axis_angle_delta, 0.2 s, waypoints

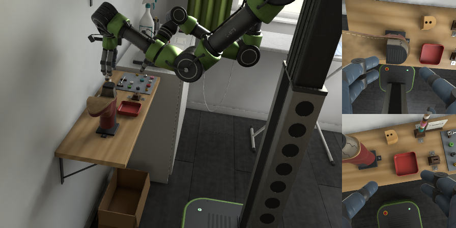R 497 -114 1060, 42 -4 -90, -10 -100 0, 65, tips 0 -41 145, 12 40 146, -12 40 146. L 617 8 1079, 0 0 -100, -2 -100 0, 61, tips 0 40 146, 12 -38 146, -12 -38 146. Camera 278 1272 1674, 5 -86 -52, -99 -12 10

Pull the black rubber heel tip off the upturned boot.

right position: 0.0 0.0 0.0; gripper: 6.5; thumb: 0.0 0.0 0.0; index: 0.0 0.0 0.0; middle: 0.0 0.0 0.0
left position: 0.0 0.3 -2.5; gripper: 6.1; thumb: 0.0 0.0 0.0; index: 0.0 0.0 0.0; middle: 0.0 0.0 0.0
